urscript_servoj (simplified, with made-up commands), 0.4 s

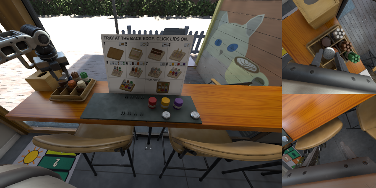R joints 127 71 -117 93 -78 98 20, 421 -416 184, 0 0 -100, 0 -100 0, 70. L joints 88 80 -83 84 76 -88 61, 435 558 111, 14 21 -97, 85 -53 0, 39. Torso joints 484. Base. Head 17 43. Camera 119 25 413, 70 22 -68, 29 -96 0
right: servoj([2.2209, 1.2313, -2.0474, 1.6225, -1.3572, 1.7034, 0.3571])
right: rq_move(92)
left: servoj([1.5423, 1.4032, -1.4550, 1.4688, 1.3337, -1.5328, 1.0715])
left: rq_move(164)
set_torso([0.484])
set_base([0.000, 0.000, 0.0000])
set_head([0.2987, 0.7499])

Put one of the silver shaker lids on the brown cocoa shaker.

right: servoj([2.2599, 1.2237, -2.0951, 1.6216, -1.3433, 1.6925, 0.3539])
left: servoj([1.6448, 1.3761, -1.5731, 1.3233, 1.3468, -1.5007, 0.9906])
left: rq_move(254)
set_torso([0.483])
set_base([0.000, 0.000, 0.0001])
set_head([0.2963, 0.7498])
